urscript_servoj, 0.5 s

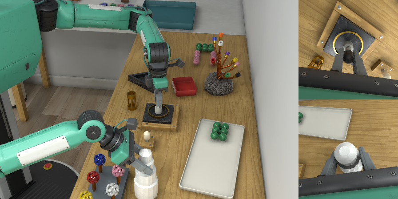R joints 69 24 -66 84 -124 59 18, 777 -30 137, 57 43 -71, 61 -79 0, 48. L joints 71 53 -70 102 -101 96 95, 587 305 85, 0 0 -100, 75 -66 0, 20. Torso joints 629. Camera 1240 -658 924, -48 66 -58, 82 58 -1
servoj([1.2116, 0.4257, -1.1510, 1.4603, -2.1650, 1.0246, 0.3124]) # right
rq_move(145) # right
servoj([1.2332, 0.9258, -1.2298, 1.7828, -1.7602, 1.6734, 1.6576]) # left
rq_move(208) # left
set_torso([0.629])

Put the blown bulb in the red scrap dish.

servoj([1.2126, 0.4280, -1.1496, 1.4656, -2.1657, 1.0264, 0.3150]) # right
rq_move(169) # right
servoj([1.2638, 0.9418, -1.2131, 1.7992, -1.7382, 1.7037, 1.6168]) # left
rq_move(229) # left
